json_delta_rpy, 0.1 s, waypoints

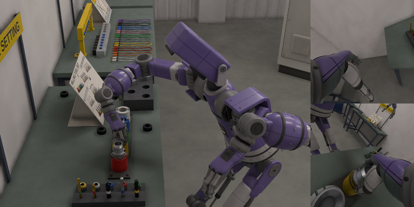R 448 -247 101, -1 1 -100, -12 99 1, 55, tips 15 13 125, 23 83 125, 6 83 125, -10 43 56. L 334 429 322, 0 0 -100, -99 -17 0, 96, tips 15 12 123, 21 -106 124, 4 -106 125, -13 -107 122. Base. Camera 923 1281 1217, -34 -79 -50, -91 40 -1

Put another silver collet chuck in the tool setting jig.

{"right": {"position": {"x": 0.0, "y": -0.1, "z": -1.8}, "rotation": {"roll": -0.2, "pitch": -0.7, "yaw": 0.2}, "grip": 0.44, "thumb": {"thumb_x": -0.1, "thumb_y": 0.5, "thumb_z": 0.0}, "index": {"index_x": 0.0, "index_y": -0.2, "index_z": -0.1}, "middle": {"middle_x": 0.1, "middle_y": -0.2, "middle_z": -0.1}, "ring": {"ring_x": 0.1, "ring_y": -0.8, "ring_z": 0.3}}, "left": {"position": {"x": -0.1, "y": -0.1, "z": 0.3}}, "base": {"forward": -0.8, "left": -0.3, "turn_left": 0.0}}
